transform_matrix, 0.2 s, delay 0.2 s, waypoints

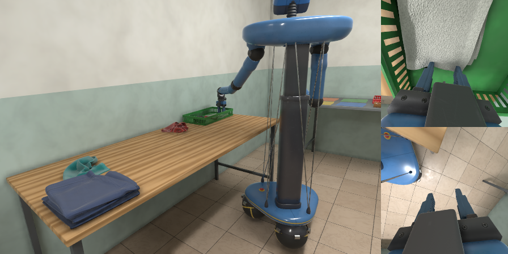R 402 -170 91, 15 4 -99, 99 -1 15, 50. L 615 447 29, 0 0 -100, 66 75 0, 47. Base. Camera -1683 546 505, 96 9 -26, 8 -100 -5
right matrix: 0.002 0.989 0.151 0.402 0.999 -0.008 0.038 -0.170 0.039 0.151 -0.988 0.091; gripper: 0.050
left matrix: -0.750 0.662 -0.001 0.615 0.662 0.750 -0.004 0.447 -0.002 -0.003 -1.000 0.029; gripper: 0.047
base: 0.000 0.000 0.000

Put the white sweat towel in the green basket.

right matrix: -0.008 0.987 0.163 0.402 0.999 0.001 0.042 -0.170 0.041 0.163 -0.986 0.091; gripper: 0.049
left matrix: -0.750 0.661 0.000 0.616 0.661 0.750 -0.005 0.447 -0.003 -0.004 -1.000 0.019; gripper: 0.044
